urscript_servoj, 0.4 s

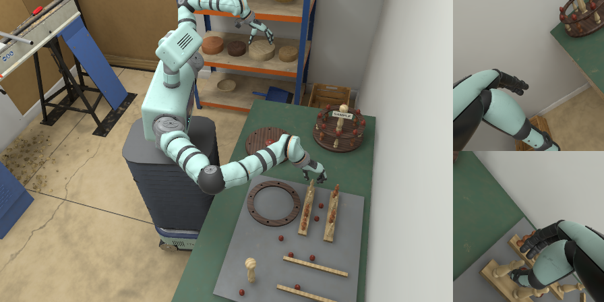R joints 90 75 -75 95 89 -74 77, 618 -303 985, 0 0 -100, 99 -14 0, 26, tips 13 20 104, 20 59 106, 5 59 105. L joints 62 127 -30 123 131 -74 52, 401 369 1147, 0 0 -100, -100 0 0, 81, tips 13 10 103, 18 -89 104, 3 -90 105. Torso joints 206. Base. Camera 452 -1070 2014, -12 65 -75, 99 10 -8
servoj([1.5665, 1.3100, -1.3124, 1.6603, 1.5490, -1.2876, 1.3364]) # right
rq_move(172) # right
set_thumb([0.013, 0.020, 0.104]) # right
set_index([0.020, 0.059, 0.106]) # right
set_middle([0.005, 0.059, 0.105]) # right
servoj([1.0795, 2.2124, -0.5185, 2.1451, 2.2920, -1.2944, 0.9079]) # left
rq_move(0) # left
set_thumb([0.013, 0.010, 0.103]) # left
set_index([0.018, -0.089, 0.104]) # left
set_middle([0.003, -0.090, 0.105]) # left
set_torso([0.206])
set_base([0.000, 0.000, 0.0000])

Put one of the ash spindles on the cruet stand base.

servoj([1.4667, 1.2775, -1.3290, 1.6655, 1.4130, -1.1939, 1.3756]) # right
set_thumb([0.013, 0.020, 0.105]) # right
set_middle([0.005, 0.058, 0.106]) # right
servoj([1.0803, 2.2134, -0.5195, 2.1453, 2.2925, -1.2938, 0.9070]) # left
